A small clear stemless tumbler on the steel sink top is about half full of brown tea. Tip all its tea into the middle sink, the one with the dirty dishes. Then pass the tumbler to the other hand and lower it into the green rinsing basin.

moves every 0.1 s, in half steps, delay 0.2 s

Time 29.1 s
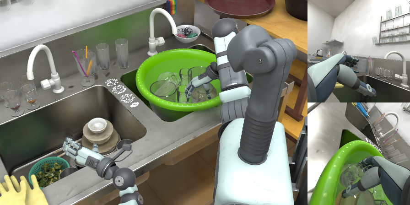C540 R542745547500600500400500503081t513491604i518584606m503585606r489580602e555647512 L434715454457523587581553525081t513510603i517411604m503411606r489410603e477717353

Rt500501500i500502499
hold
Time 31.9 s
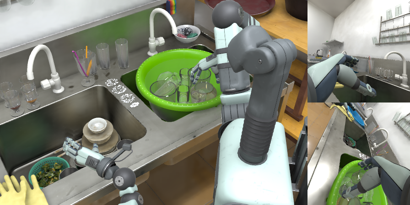C540 R545710529500600500400500503081t513491604i517584606m503588606r489588602e551621490 L434714454457523587581553525081t513510603i517411604m503411606r489410603e477717353

hold
hold
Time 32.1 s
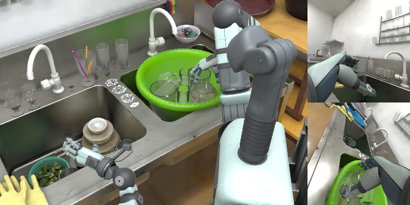C540 R545710529500600500400500503081t513491604i517584606m503588606r489588602e551621490 L434714454457523587581553525081t513510603i517411604m503411606r489410603e477717353

hold
hold
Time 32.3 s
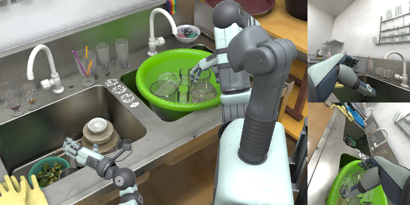C540 R545710529500600500400500503081t513491604i517584606m503588606r489588602e551621490 L434714454457523587581553525081t513510603i517411604m503411606r489410603e477717353

hold
hold
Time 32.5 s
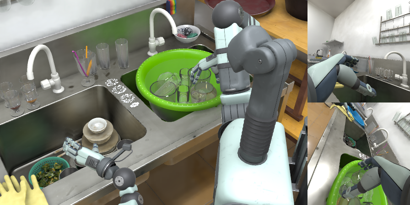C540 R545710529500600500400500503081t513492604i517585606m503588606r489588602e551621490 L434714454457523587581553525081t513510603i517411604m503411606r489410603e477717353

hold
hold
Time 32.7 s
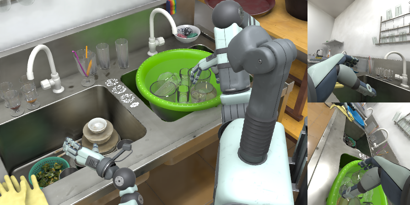C540 R545710529500600500400500503081t513492604i517585606m503588606r489588602e551621490 L434714454457523587581553525081t513510603i517411604m503411606r489410603e477717353

done
